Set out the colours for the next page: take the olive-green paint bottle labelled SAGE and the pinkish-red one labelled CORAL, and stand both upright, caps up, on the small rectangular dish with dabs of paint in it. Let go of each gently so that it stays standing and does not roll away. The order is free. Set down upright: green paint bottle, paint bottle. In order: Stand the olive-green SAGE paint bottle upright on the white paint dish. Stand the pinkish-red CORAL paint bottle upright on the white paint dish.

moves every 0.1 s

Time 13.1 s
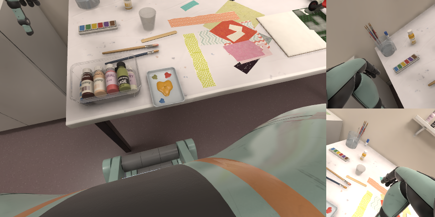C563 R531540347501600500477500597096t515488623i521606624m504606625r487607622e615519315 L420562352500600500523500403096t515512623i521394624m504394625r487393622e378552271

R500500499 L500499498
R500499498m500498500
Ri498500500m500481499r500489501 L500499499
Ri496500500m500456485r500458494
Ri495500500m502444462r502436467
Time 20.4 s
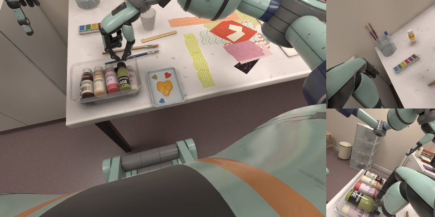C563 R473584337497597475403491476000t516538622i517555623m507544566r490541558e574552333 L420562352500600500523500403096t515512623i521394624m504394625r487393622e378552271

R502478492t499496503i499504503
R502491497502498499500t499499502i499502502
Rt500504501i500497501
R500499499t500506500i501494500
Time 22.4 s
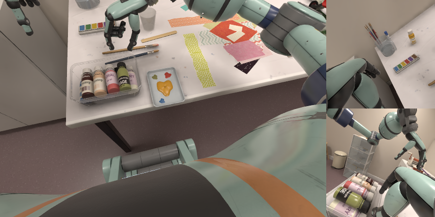C563 R473584345480593470407472477020t515523625i515572626m507544574r490541566e576558330 L420562352500600500523500403096t515512623i521394624m504394625r487393622e378552270

R498513484t500504499i500496499m499500500r500499500
R498516484t500499500i499500500m500500501r500500501
R498516486e496508498
R498514491i500501500
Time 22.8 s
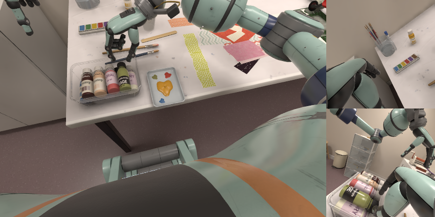C563 R472590340480593470407473477017t515525624i515569625m507543574r490540566e578561329 L420562352500600500523500403096t515512623i521394624m504394625r487393622e378552271

R498512495
R498510498
R499508499
R500505499
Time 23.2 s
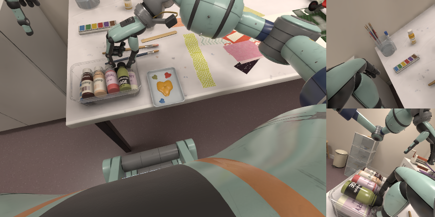C563 R471595339480593470407472477018t515524624i515570625m507544574r490540566e577563328 L420562352500600500523500403096t515512623i521394624m504394625r487393622e378552270

R500503499
hold
R500501498i500501501
hold
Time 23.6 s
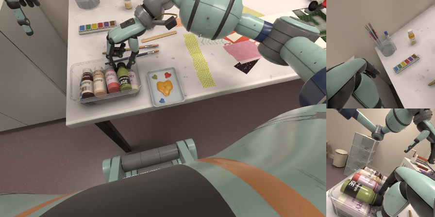C563 R471596339480593470407472477017t515524624i515569625m507544574r490540566e577564328 L420562352500600500523500403096t515512623i521394624m504394625r487393622e378552271

hold
Ri499501500
Ri499499500
Rt500503500i500496500
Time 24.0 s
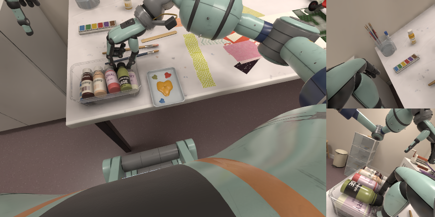C563 R471596339480593470407472477017t515525624i515569626m507544574r490540566e577564328 L420562352500600500523500403096t515512623i521394624m504394625r487393622e378552271

Rt500504500i500495500
Ri500494500
Rt500504500i500499499
Rt500501500i500497499
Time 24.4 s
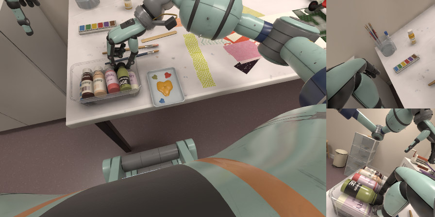C563 R471596339480593470407473477013t515527624i515566626m507544574r490540566e577564328 L420562352500600500523500403096t515512623i521394624m504394625r487393622e378552271

Rt501505499i501493498m500500499r500500499
Rt501508498i502488497m500500497r500500497
Rt501509497
R501497498500500499500t501509498m500500497r500500497
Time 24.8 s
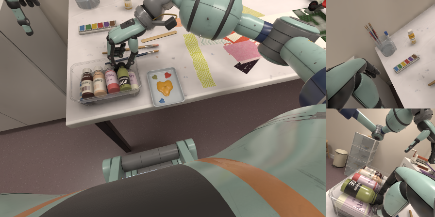C563 R471596339480593470407473477011t515528624i515564625m507544572r490541564e577564328 L420562352500600500523500403096t515512623i521394624m504394625r487393622e378552270

R501493498501500497500m500500497r500500497
R502486497502499494500i501491498m500500497r500500497
R503480495502499491500t500506499i500494499m500500497r500500497
R503473492503500488500t500504499i500496499m500500497r500500497
